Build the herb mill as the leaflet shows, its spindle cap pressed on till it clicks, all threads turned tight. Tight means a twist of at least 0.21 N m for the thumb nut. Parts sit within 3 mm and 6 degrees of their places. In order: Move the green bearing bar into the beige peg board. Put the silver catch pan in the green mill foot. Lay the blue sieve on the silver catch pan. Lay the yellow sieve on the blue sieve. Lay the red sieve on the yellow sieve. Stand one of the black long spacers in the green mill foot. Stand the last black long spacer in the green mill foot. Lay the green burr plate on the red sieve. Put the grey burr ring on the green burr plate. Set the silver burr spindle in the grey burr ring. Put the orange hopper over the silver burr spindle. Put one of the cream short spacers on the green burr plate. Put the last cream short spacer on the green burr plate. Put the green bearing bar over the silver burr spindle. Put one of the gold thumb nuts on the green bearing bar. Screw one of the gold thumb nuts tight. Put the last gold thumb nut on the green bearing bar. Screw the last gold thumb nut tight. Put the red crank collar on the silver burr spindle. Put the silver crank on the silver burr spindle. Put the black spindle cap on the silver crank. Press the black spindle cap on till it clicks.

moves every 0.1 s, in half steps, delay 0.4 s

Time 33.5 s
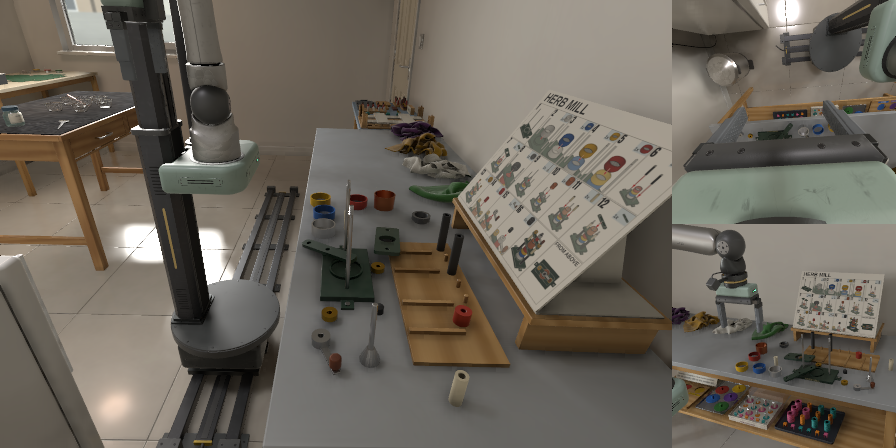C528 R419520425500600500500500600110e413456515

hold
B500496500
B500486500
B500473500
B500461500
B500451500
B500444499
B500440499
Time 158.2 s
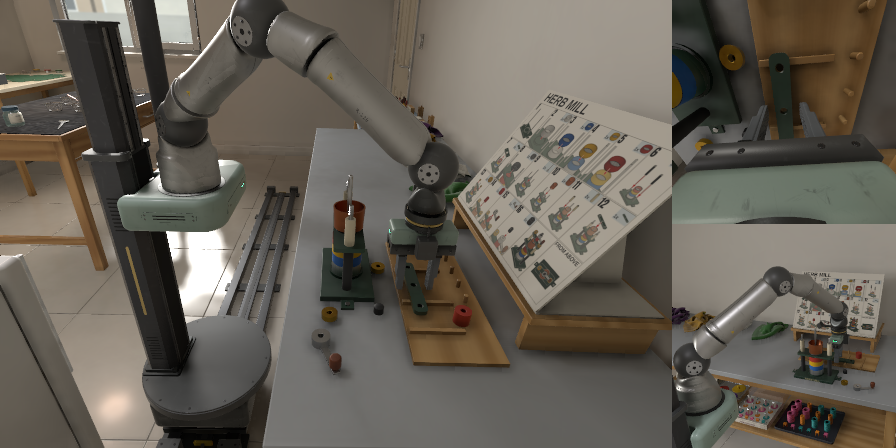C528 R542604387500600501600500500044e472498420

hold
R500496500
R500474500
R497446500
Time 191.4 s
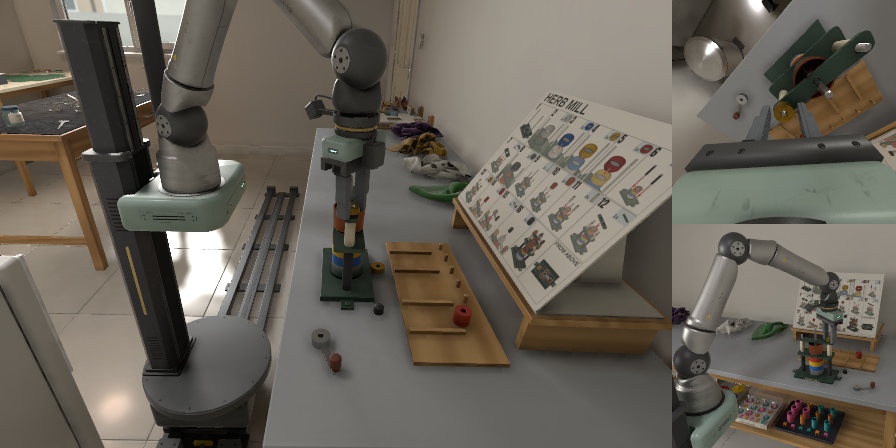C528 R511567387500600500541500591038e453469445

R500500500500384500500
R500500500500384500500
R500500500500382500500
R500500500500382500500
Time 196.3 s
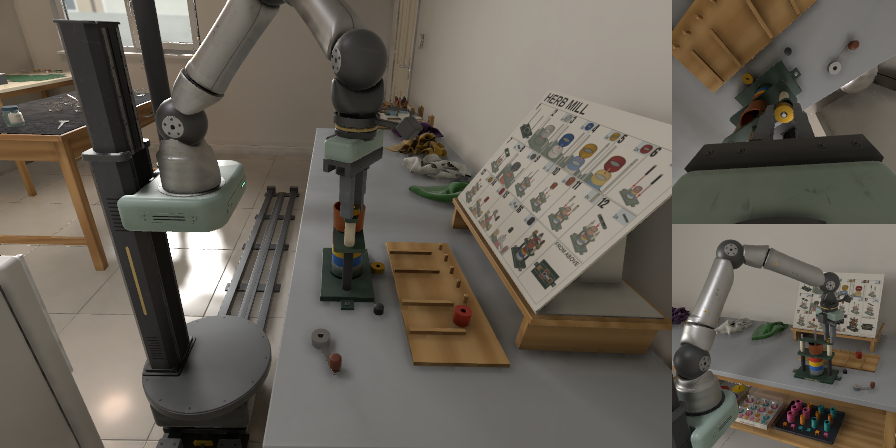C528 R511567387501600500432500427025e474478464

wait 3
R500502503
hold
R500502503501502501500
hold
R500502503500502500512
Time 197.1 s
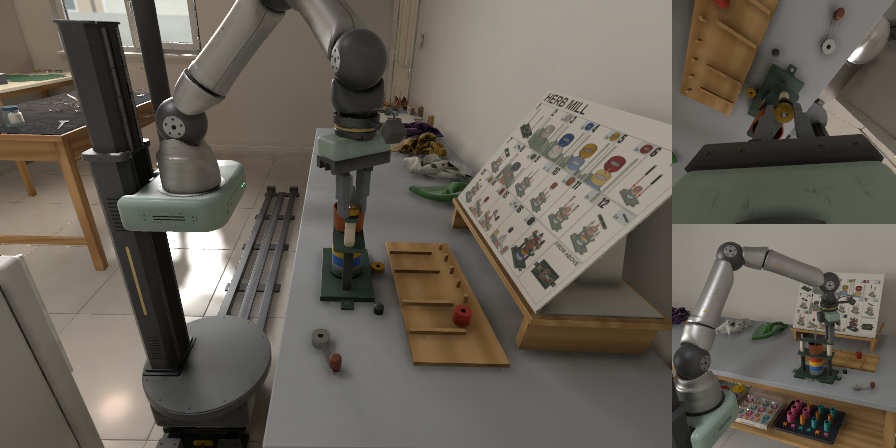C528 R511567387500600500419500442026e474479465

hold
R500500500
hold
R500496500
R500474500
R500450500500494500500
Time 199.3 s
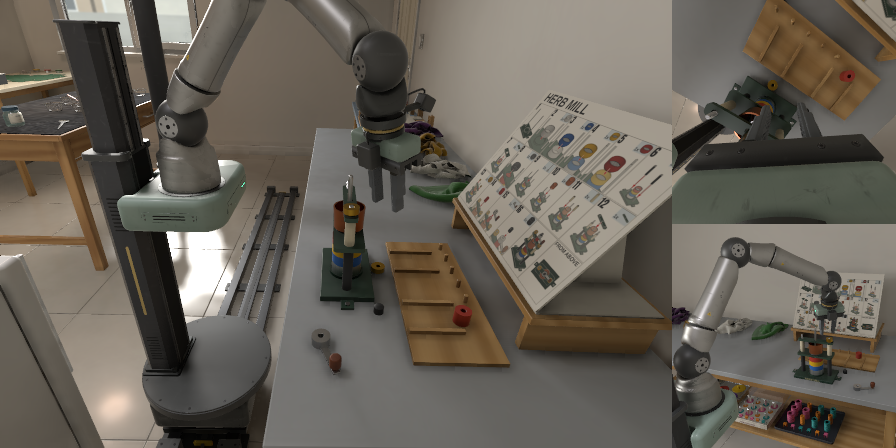C528 R529568396515598516574500432038e468477449

R529536513511414500500
R529538513511414503500
R527538515510414504500
R526538516510414504500
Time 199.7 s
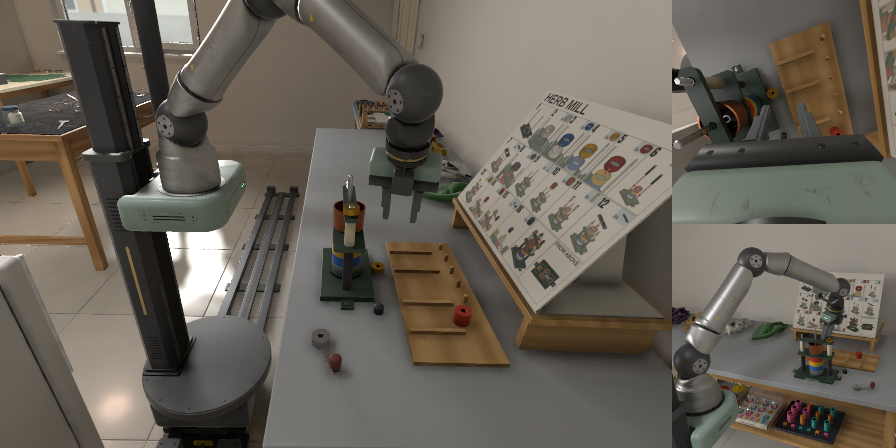C528 R535576399502595531600501492038e476488440

R517540514510416507500
R505540513506416508500
R483532512504416510500
R462520508504418510500
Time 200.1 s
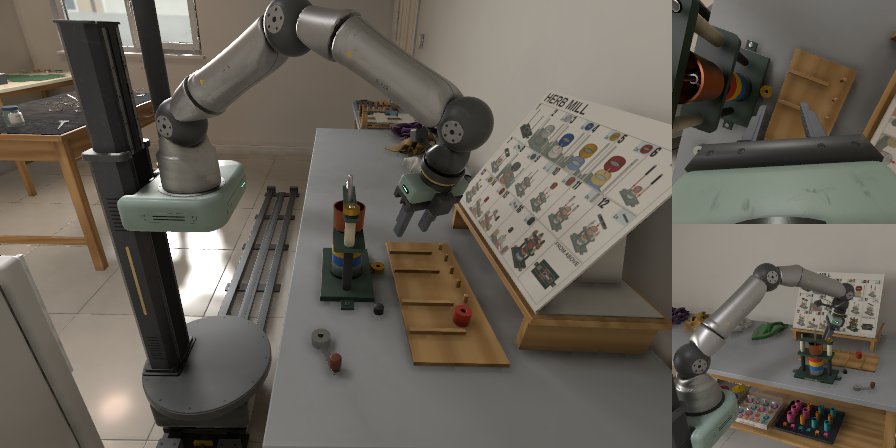C528 R541584402478592532583500556046e487504435

R443514501503432508500
R434506500500450506500
R442512500500472503500e484454526
R460518501
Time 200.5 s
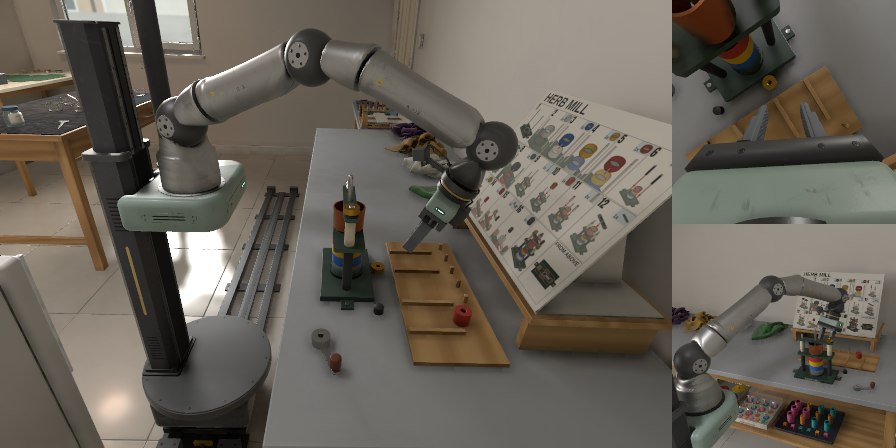C528 R540592405456588515532500595046e492510440

R479514499
hold
hold
hold
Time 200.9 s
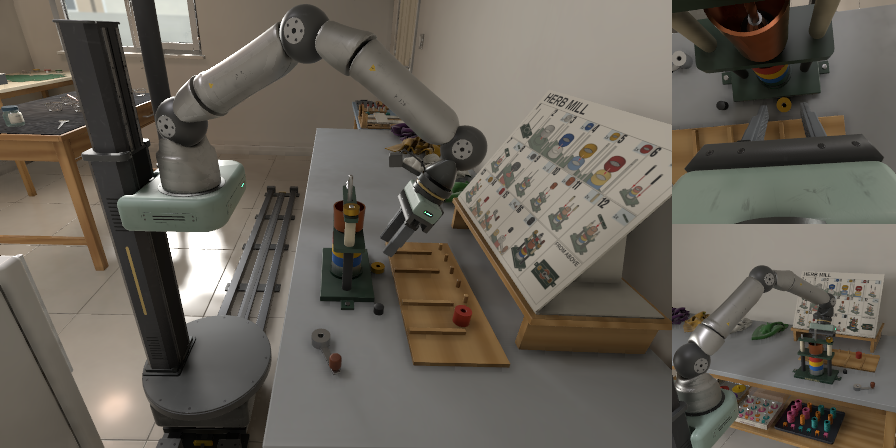C528 R527595405450587500500500600046e488500445

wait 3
R500520500
R500540500
R500544500
R500534500
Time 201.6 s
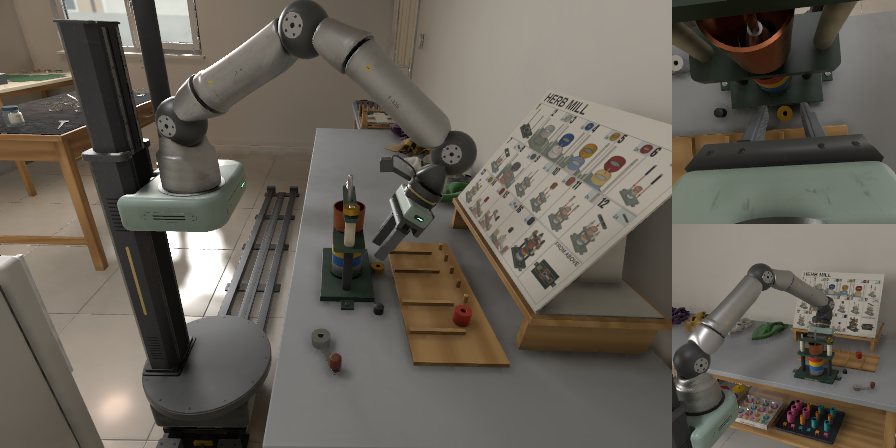C528 R526596405450587501501500600046e488500445

R500524500
R500518500
R500510500
R501504499500500500473
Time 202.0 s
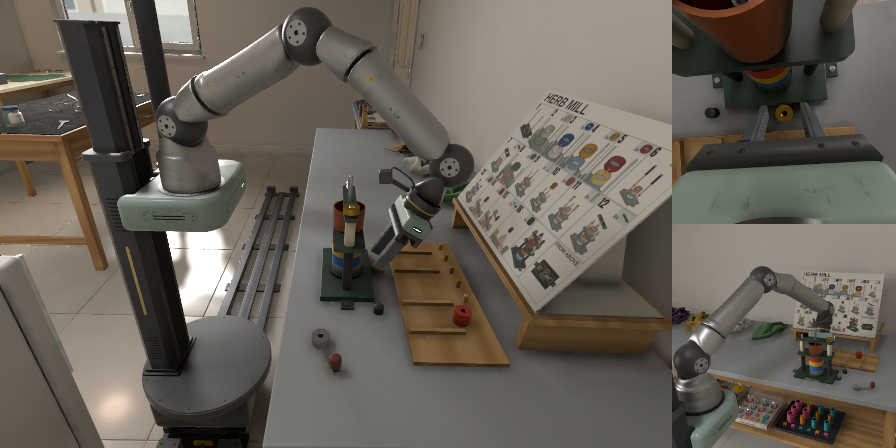C528 R526603405450587501501500600046e490504444

hold
hold
hold
R499498501
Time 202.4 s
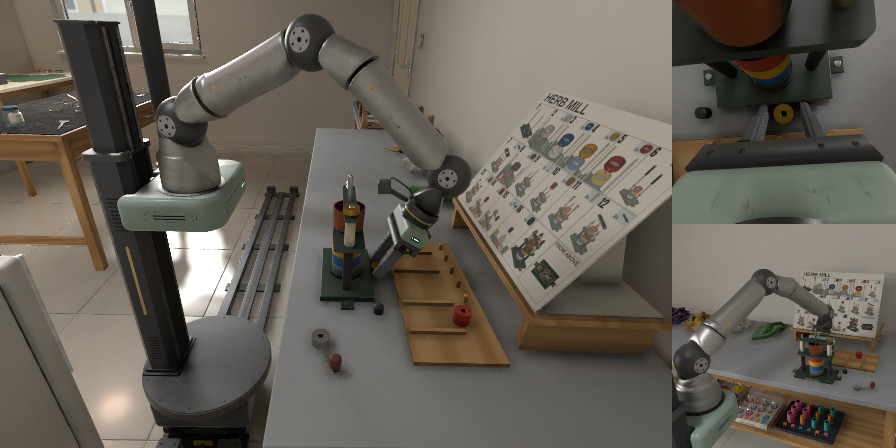C528 R526607405450587501501500600046e491505444

R500480500
R503458500500500500490
R511438500
R523430499
R538444501
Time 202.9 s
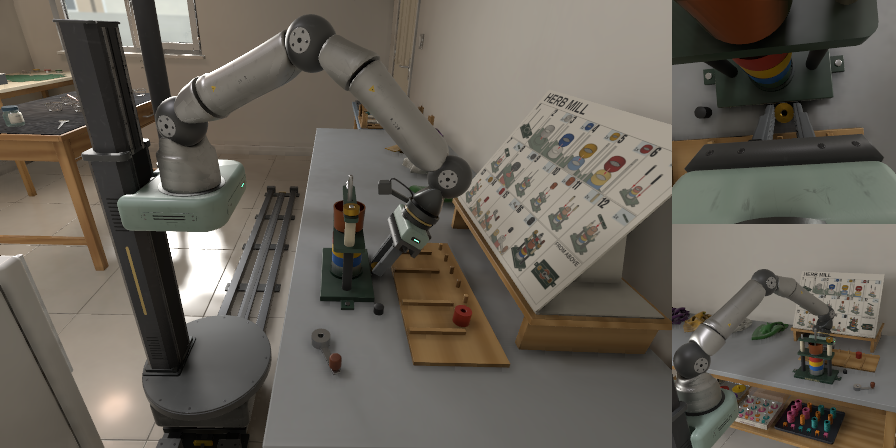C528 R526606405450587501501500600026e491504444

R552468500500496500500
R562484501499474501500
R562486501499452501500
R538476506500446500500
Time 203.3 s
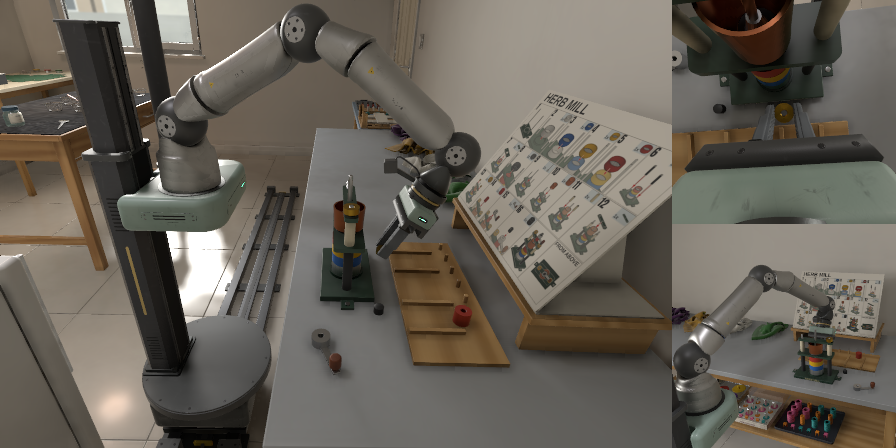C528 R530593405450587500501500600026e489502445

R507466507500446500500
R480454509500436500500
R462452511500424500500
R452448512500418500500
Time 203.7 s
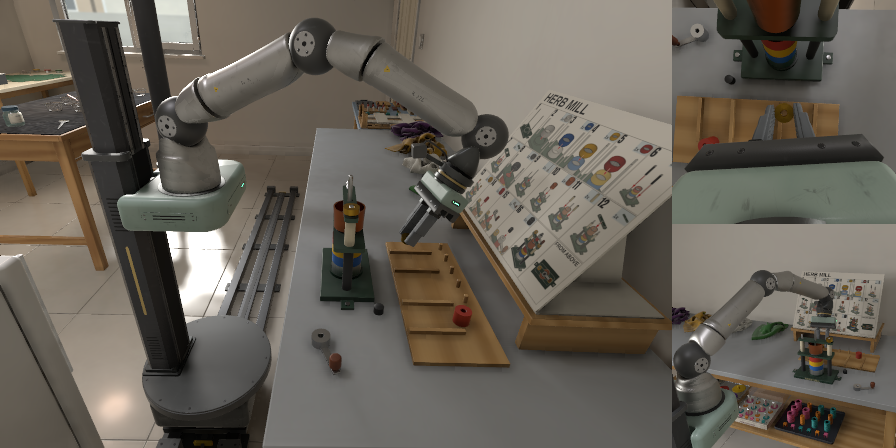C528 R542588405451586488477500597026e493506448

R451446514500416500500
R452448512500416500500
R452448515501418501500
R452448515501418501500
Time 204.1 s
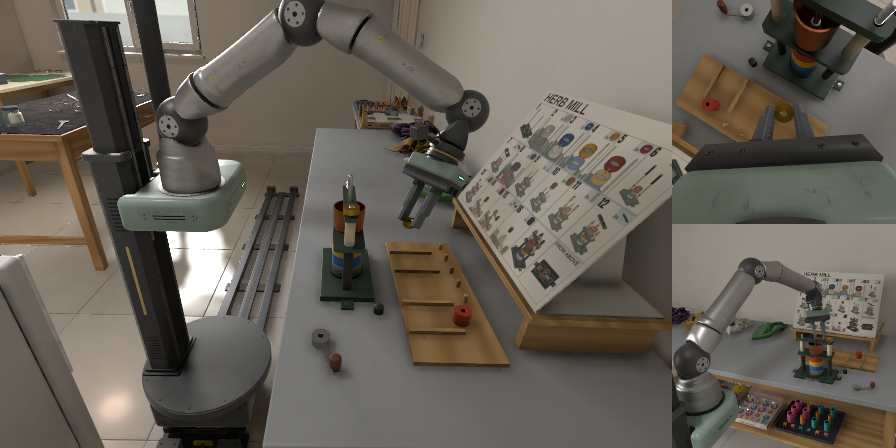C528 R537579407464586465431500572026e480485457

R454450514500418500500
R451450514500418500500
R452452515501420501500
R458466515501430501500
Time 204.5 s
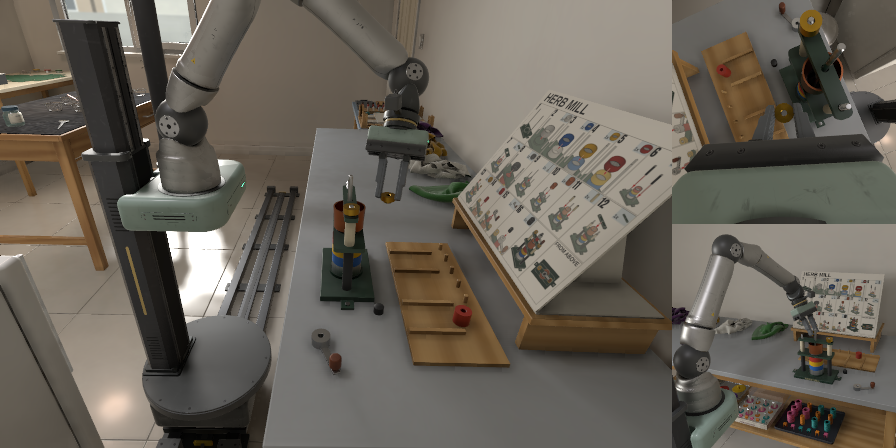C528 R527567411492587451401500515026e455466462

R465484511500444500500
R478510509500462500500
R487528505500476500500
R496524502500488500500
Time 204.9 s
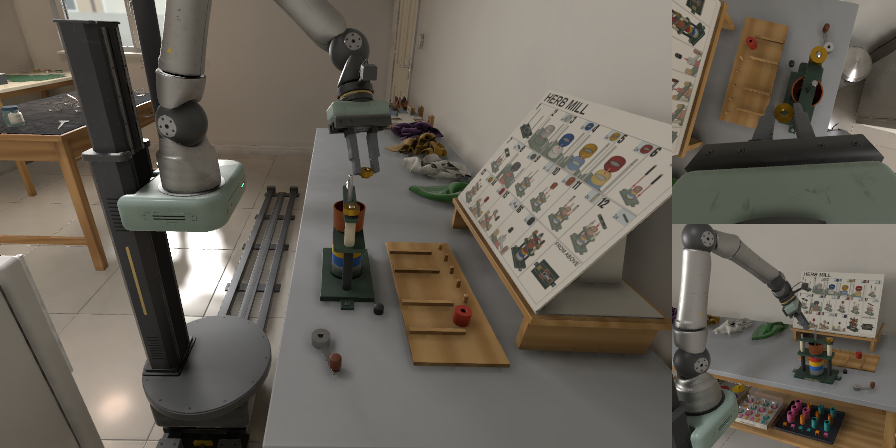C528 R516556414523587455411500455026e429457466

hold
hold
hold
hold
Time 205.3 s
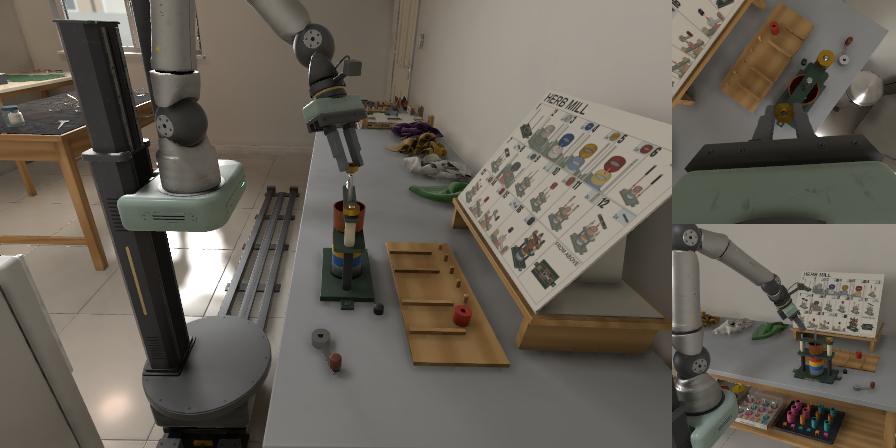C528 R512559415534586463425500433026e424456467

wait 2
R500504500
R500510500499498501500
R500514500
R499514499500500500500
R500514500
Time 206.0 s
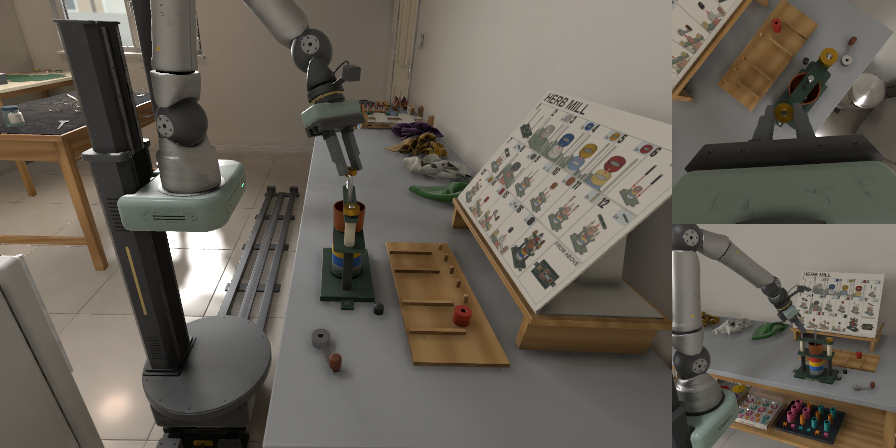C528 R511559415534586463426500433026e424456467

R500514500
R499512501
R499508501500500500512
R500504500
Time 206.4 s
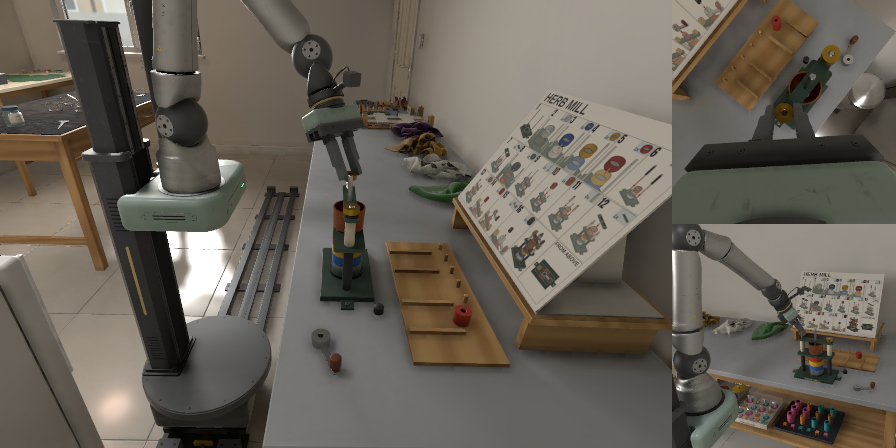C528 R511562415534586463426500433026e426456466

hold
hold
R500500500501500501500
R499500499510500510500
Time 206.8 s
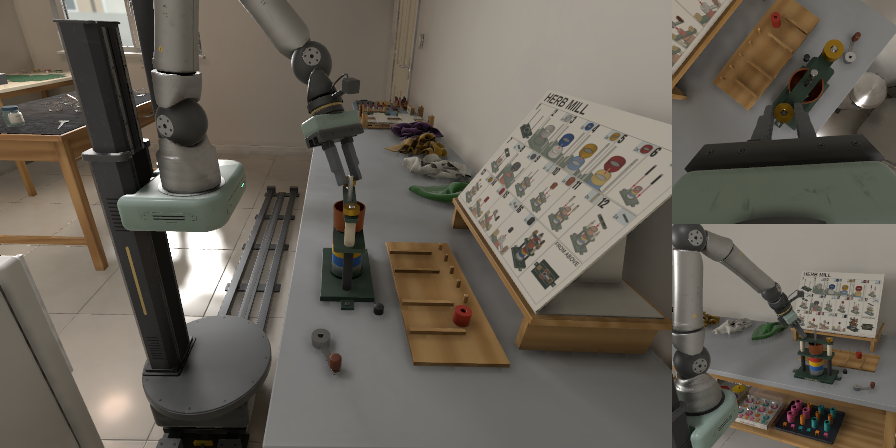C528 R511564416534586463426500433038e428456466

R499500499520500519500
R499500501526500522500
R499500504526500522500
R499500504525500523500
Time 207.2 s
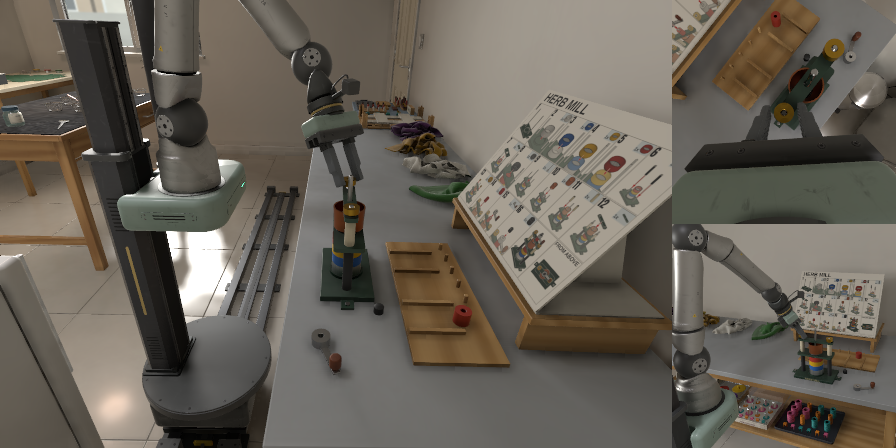C528 R511565415532587464426500433038e428457465

R499502501525500523500
R499506501526500522500
R497508503525500521481
R500506503514500514500
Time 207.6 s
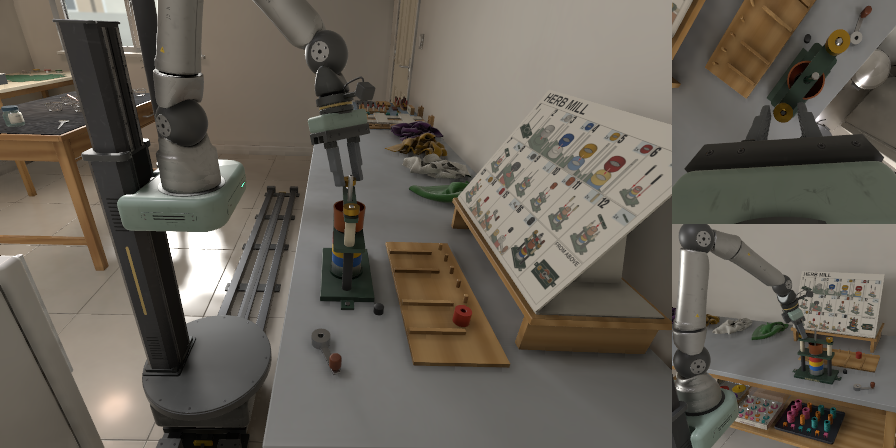C528 R511564416517597481426500433038e434458460

hold
R500502500
R500502500500508500500
R500502500500550500491
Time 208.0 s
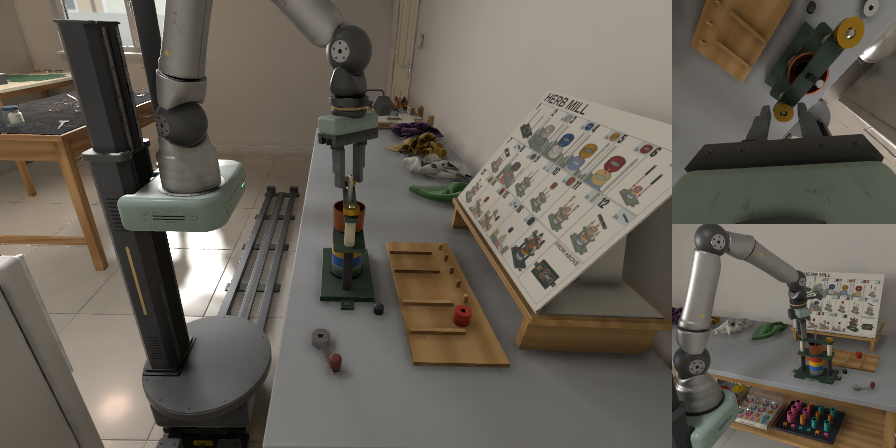C528 R511566416501600499426500433026e441462454

R500502500500594500500
R500502500500614500500
R500502500500618500500
R500502500500618500500
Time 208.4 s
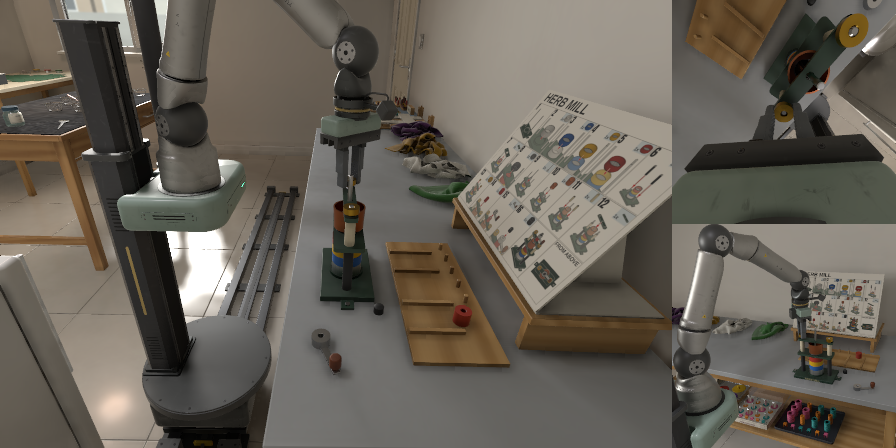C528 R511566416500600500421500438025e442462454

R500502500500616500500
R500502500500616500500
R500502500500618500500
R500502500500616500500
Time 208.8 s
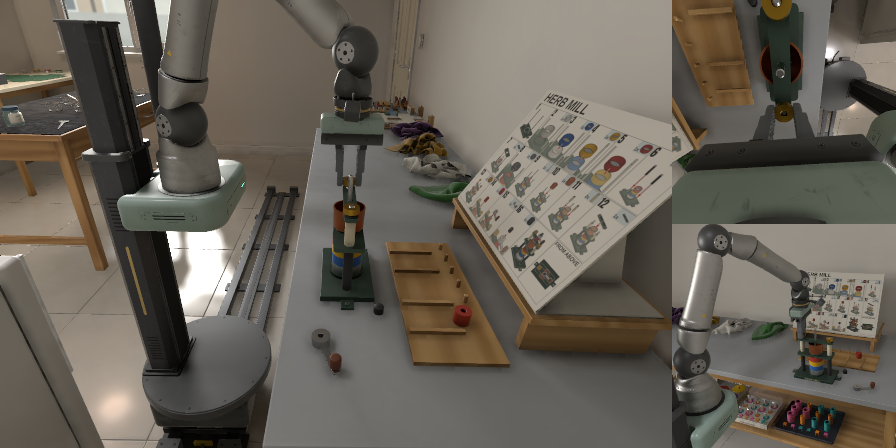C528 R511566416500600500402500520025e443462457

R500502500500616500500
R500502500500618500500
R500502500500618500500
R500502500500616500500
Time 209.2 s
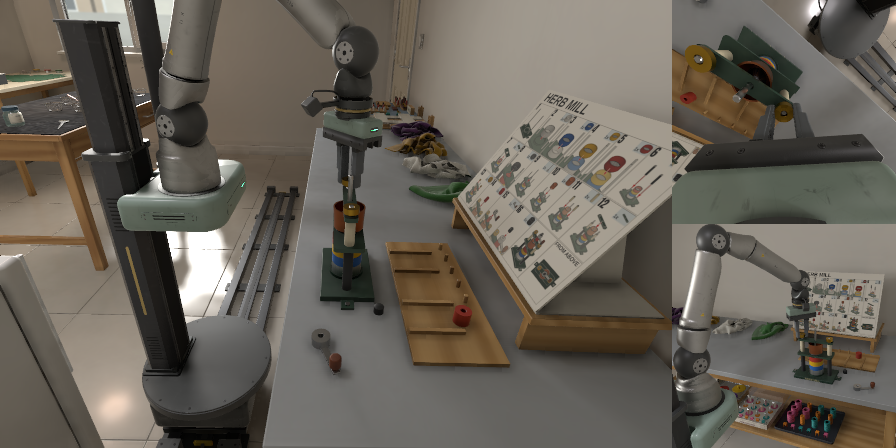C528 R511566416500600500454500589025e445462459

R500502500500616500500
R500502500500618500500
R500502500500618500500
R500502500500616500500
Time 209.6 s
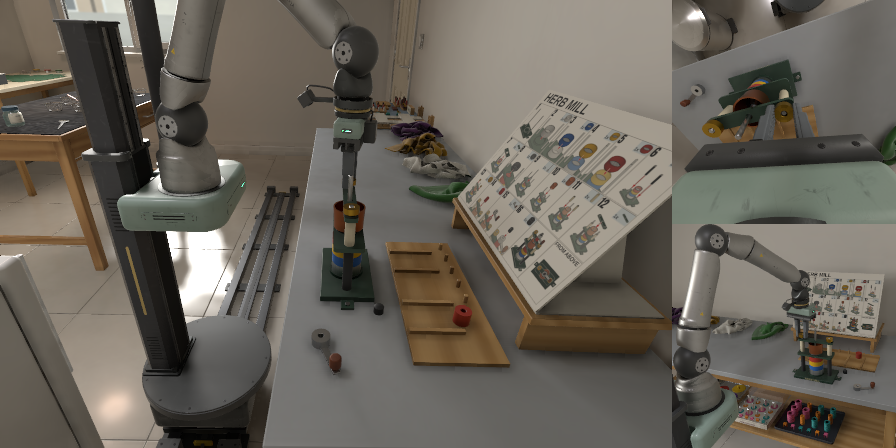C528 R511566416500600500541500591025e447462462

R500502500500616500500e515506522
R500502500500616500500
R500502500500616500500
R500502500500618500500
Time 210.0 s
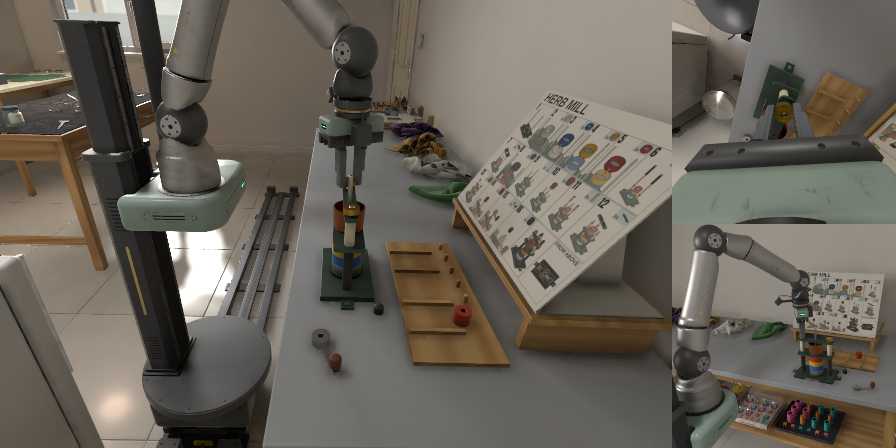C528 R511566416500600500597500525025e448463465

R500502500500618500500
R500502500500616500500
R500502500500616500500
R500504500500618500500
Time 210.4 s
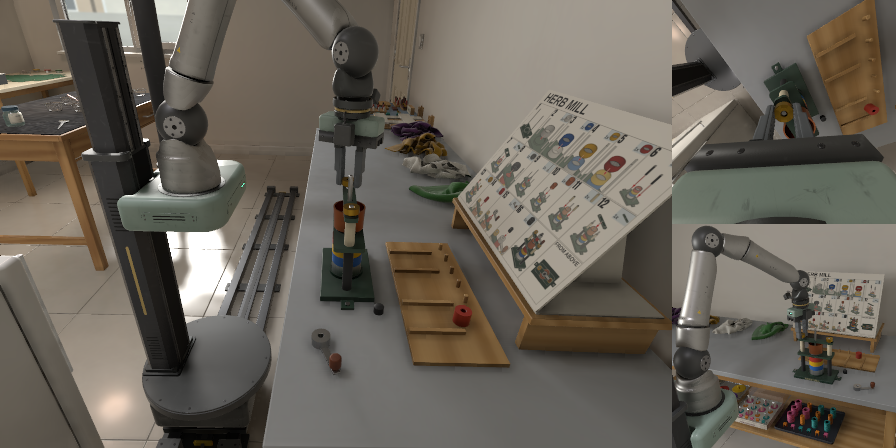C528 R511566416500600500580500440025e452464470

R500504500500618500500
R500504500500616500500e531518537
R500504500500608500500e549532555
R500502500500568500500
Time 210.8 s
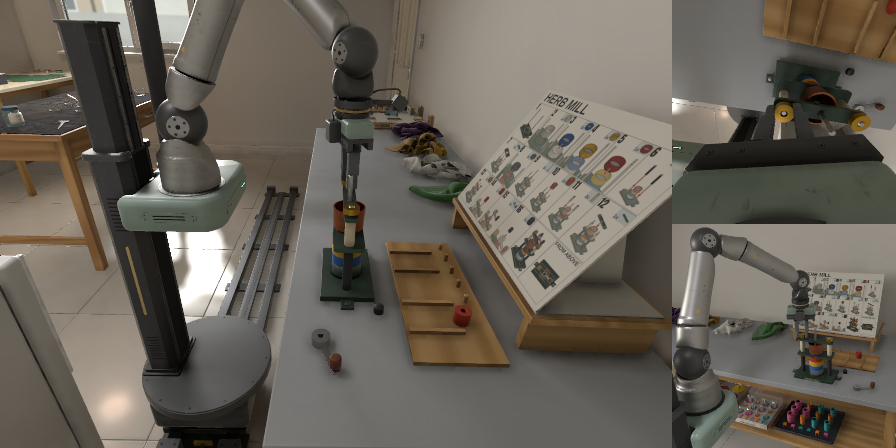C528 R510566416500600500503500400025e455466475

R500502500500524500500
Re507506507
hold
hold
